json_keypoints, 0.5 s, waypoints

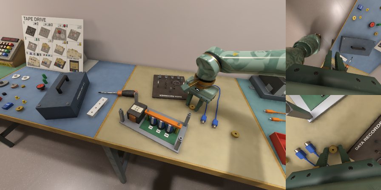R 561 -217 858, 0 1 -100, 76 65 1, 34. L 440 361 1124, 0 0 -100, 100 0 0, 12. Base. Head 0 43. Camera 203 0 1256, 73 0 -68, 0 -100 0
{"right": {"points": [560.4, -218.1, 978.3, 540.4, -234.2, 858.0, 581.1, -199.1, 858.6]}, "left": {"points": [440.2, 360.4, 1243.6, 455.5, 360.9, 1123.5, 424.0, 360.9, 1123.7]}, "base": [0.0, 0.0, 0.000], "head": [0.001, 0.751]}

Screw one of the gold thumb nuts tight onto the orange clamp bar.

{"right": {"points": [559.7, -218.0, 974.6, 552.8, -223.1, 854.5, 568.0, -210.1, 854.7]}, "left": {"points": [440.1, 360.4, 1243.6, 455.5, 360.8, 1123.6, 424.0, 360.9, 1123.7]}}
